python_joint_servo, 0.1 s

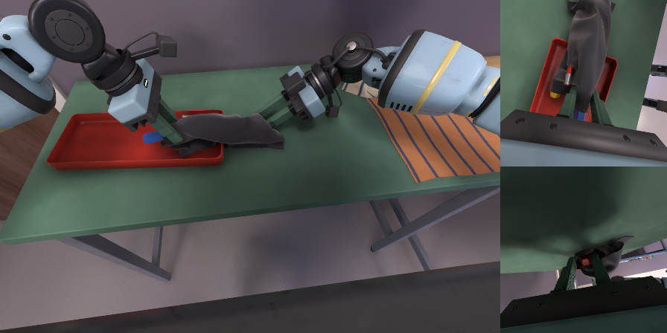R joints 112 39 -88 82 -46 57 -72, 576 -84 22, -9 81 -57, -99 -11 1, 29. L joints 113 36 -72 99 93 -85 -27, 532 101 57, 0 -36 -93, -100 -2 1, 26. Torso joints 313. Base. Head -7 56. Camera 214 -9 381, 55 -7 -83, -12 -99 0
right.servo_j([1.962, 0.685, -1.531, 1.430, -0.803, 1.000, -1.252])
right.gripper.move(0.029)
left.servo_j([1.968, 0.627, -1.250, 1.736, 1.630, -1.479, -0.470])
left.gripper.move(0.026)
torso.move(0.313)
base.move(0.000, 0.000, 0.000)
head.move(-0.121, 0.979)

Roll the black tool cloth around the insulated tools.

right.servo_j([1.963, 0.682, -1.532, 1.434, -0.806, 0.995, -1.247])
left.gripper.move(0.020)
